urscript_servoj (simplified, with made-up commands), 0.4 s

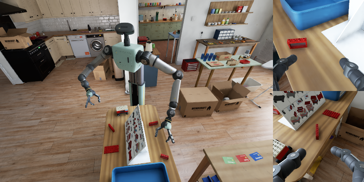R joints 28 47 -36 104 -54 0 134, 543 -94 1027, 27 78 -57, 95 -32 2, 47, tips 0 -33 144, 23 102 129, 0 31 146, -23 102 129. L joints -21 73 -21 81 9 6 165, 513 616 900, 83 -1 -55, -1 -100 1, 81, tips 0 50 145, 23 -100 131, 0 -49 147, -23 -103 129. Torso joints 874. Base. Camera 1130 754 1883, -68 -41 -61, -50 86 -3
right: servoj([0.4964, 0.8232, -0.6353, 1.8133, -0.9483, 0.0060, 2.3360])
right: rq_move(161)
right: set_thumb([0.000, -0.033, 0.144])
right: set_index([0.023, 0.102, 0.129])
right: set_middle([0.000, 0.031, 0.146])
right: set_ring([-0.023, 0.102, 0.129])
left: servoj([-0.3640, 1.2721, -0.3678, 1.4056, 0.1558, 0.1063, 2.8752])
left: rq_move(90)
left: set_thumb([0.000, 0.050, 0.145])
left: set_index([0.023, -0.100, 0.131])
left: set_middle([0.000, -0.049, 0.147])
left: set_ring([-0.023, -0.103, 0.129])
set_torso([0.874])
set_base([0.000, 0.000, 0.0000])

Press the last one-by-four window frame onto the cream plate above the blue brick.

right: servoj([0.4960, 0.8236, -0.6349, 1.8134, -0.9481, 0.0070, 2.3358])
right: rq_move(160)
right: set_index([0.023, 0.103, 0.130])
right: set_ring([-0.023, 0.103, 0.130])
left: servoj([0.0831, 1.0290, -0.3871, 1.0290, -0.1636, 0.0779, 2.6929])
left: rq_move(91)
left: set_thumb([0.000, 0.051, 0.145])
left: set_index([0.023, -0.104, 0.128])
set_base([0.000, 0.000, 0.0002])
